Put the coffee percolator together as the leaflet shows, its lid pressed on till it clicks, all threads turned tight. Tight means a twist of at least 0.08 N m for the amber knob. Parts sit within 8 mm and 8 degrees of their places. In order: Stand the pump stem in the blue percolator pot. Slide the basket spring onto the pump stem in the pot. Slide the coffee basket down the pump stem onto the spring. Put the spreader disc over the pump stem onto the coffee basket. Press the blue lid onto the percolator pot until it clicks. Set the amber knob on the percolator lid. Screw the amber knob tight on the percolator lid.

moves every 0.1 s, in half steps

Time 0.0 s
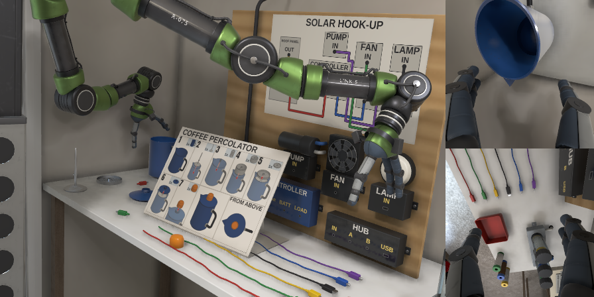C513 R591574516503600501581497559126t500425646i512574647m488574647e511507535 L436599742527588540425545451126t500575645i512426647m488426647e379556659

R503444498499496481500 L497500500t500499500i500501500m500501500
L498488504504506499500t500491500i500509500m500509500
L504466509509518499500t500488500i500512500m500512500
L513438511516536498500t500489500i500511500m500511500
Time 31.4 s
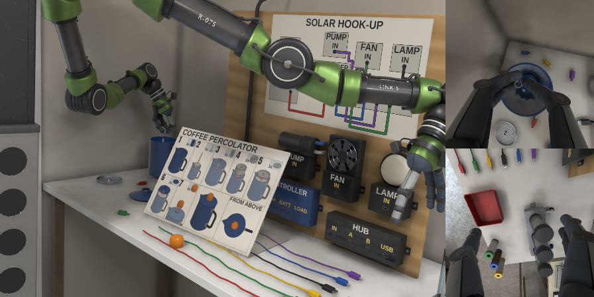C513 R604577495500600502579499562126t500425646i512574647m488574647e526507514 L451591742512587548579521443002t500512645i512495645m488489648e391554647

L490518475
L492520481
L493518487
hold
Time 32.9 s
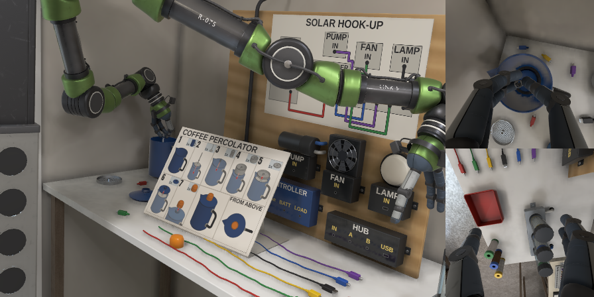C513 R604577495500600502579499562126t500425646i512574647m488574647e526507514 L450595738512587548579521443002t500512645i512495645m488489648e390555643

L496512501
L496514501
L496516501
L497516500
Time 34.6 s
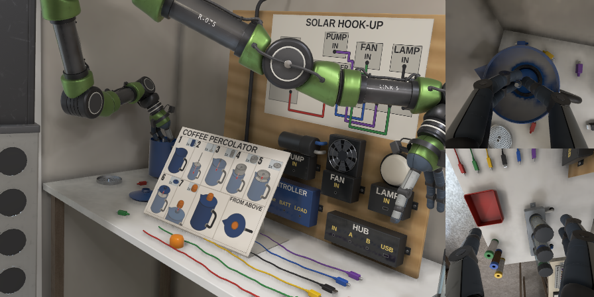C513 R604577495500600502579499562126t500425646i512574647m488574647e526506514 L450604738512587548579520443002t500512645i512495645m488489648e389556643

Lt500498499m500504499
Lt500501500m500501500
Lt500502500i500498500m500499500
Lt500503500i500497500m500497499
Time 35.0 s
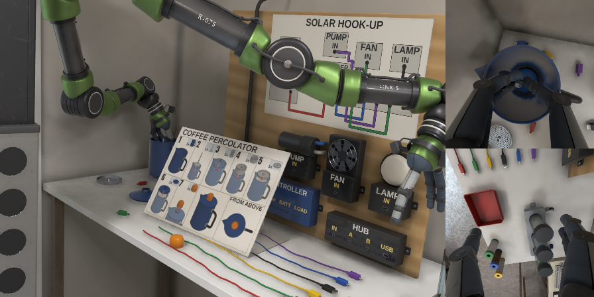C513 R604577495500600502579499562126t500425646i512574647m488574647e526506514 L450604738512587548579520443005t500513646i512495645m488488648e389556643

Lt500504500i500495500m500496499
Lt500506500i500492501m500494499
L498504501t500506500i500492501m500496500
Lt500505500i500494501m500498500
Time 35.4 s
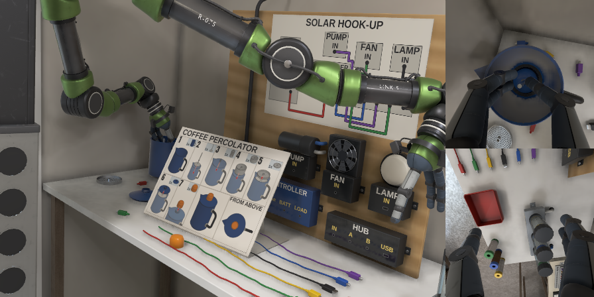C513 R605577495500600502579499562126t500425646i512574647m488574647e526506514 L450604738512587548579520443017t500519645i512487646m488483647e389556643

Li500496501
R497448500
Lt500499500
Lt500497499i500502500m500503499
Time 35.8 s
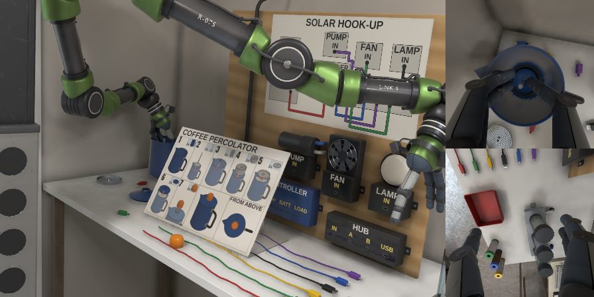C513 R604577496500600502579499562126t500425646i512574647m488574647e526507514 L450604738512587548579520443018t500519645i512484646m488483647e389556643

Lt500495498i500504499m500505498
Lt500499500i500499500m500500499
Lt500501501m500498500
Lt500502502
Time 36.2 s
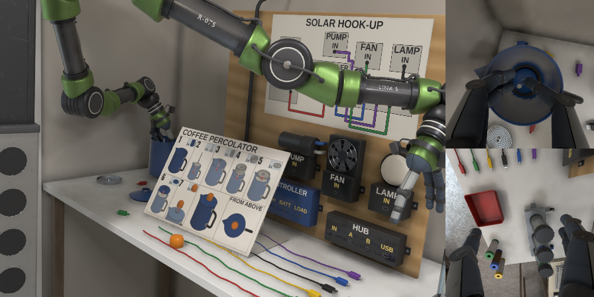C513 R604577496500600502579499562126t500425646i512574647m488574647e526507514 L450604738512587548579520443016t500517645i512484646m488484646e389556643

Lm500499501
L496490501t500501501
L496466501
L499440498500498500500t500506500i500496500m500496500
L505418494497494500500
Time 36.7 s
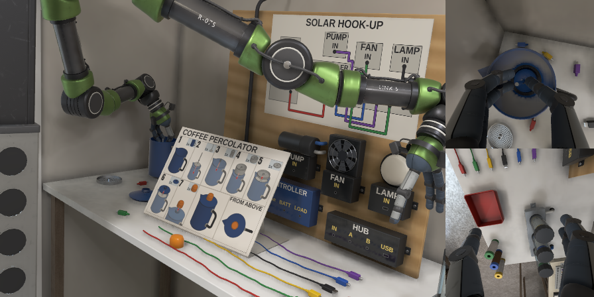C513 R604577496500600502579499562126t500425646i512574647m488574647e526507514 L450600738512587548579520443019t500519646i512483646m488483647e389556643

L526418481493488497500t500503500
L558432461486478498500
L583460447480468497500
L597490443475458496500
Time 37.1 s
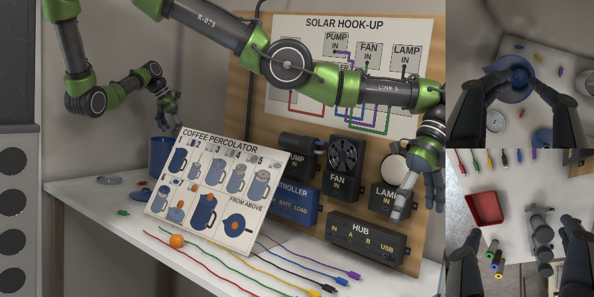C513 R604577495500600502579499562126t500425646i512574647m488574647e526507514 L457588733508590544585517450025t500522646i512480646m488480647e393555643

L603518441471452494500
L610538438468450493500
L614550435467448492500
L614556435467448492500
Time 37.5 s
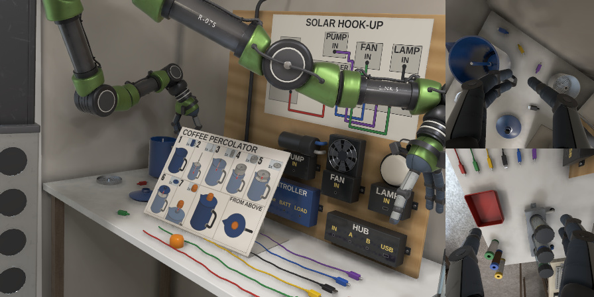C513 R604577496499600502579499562126t500425646i512574647m488574647e526507515 L475592723501595530596508472025t500522646i512480646m488479647e400553644

L609562439468448493500
L601564442470450492500
L598572444473454493500
L597584443475458493500
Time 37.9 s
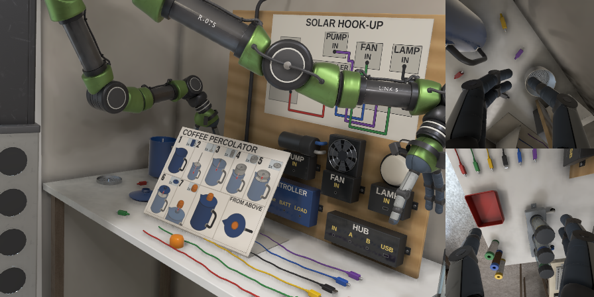C513 R604578496499600502579499562126t500425646i512574647m488574647e526507515 L492602713498599513600502499025t500522646i512480646m488479647e409550645

L587588447478464494500
R503440498 L570580454482470496500
L545560467488478497500
L522536482
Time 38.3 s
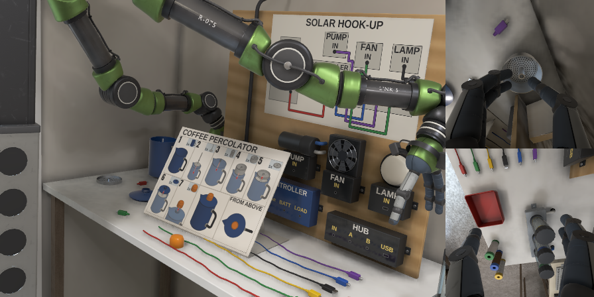C513 R604578496499600502579499562126t500425646i512574647m488574647e526507514 L505615705499600502599501516025t500522646i512480646m488479647e417545647

L507516493496494498500
hold
hold
hold
